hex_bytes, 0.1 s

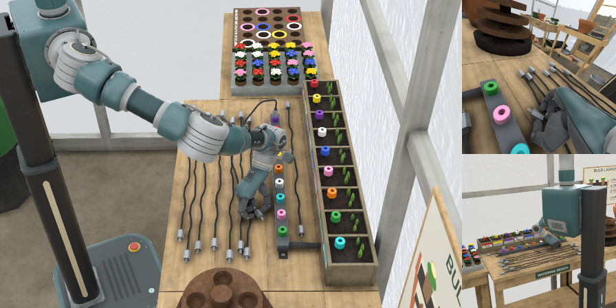R 39 1193 1061, 20 93 -31, -83 0 -55, 8, tips 17 32 106, 18 67 106, 6 44 74, -10 40 66, -21 39 59. Base. Camera 1192, -2 67 74, 100 3 0

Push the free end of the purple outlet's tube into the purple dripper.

81A7FE7B9800800800EA8800800800800800800800800800800800800800800800800800800
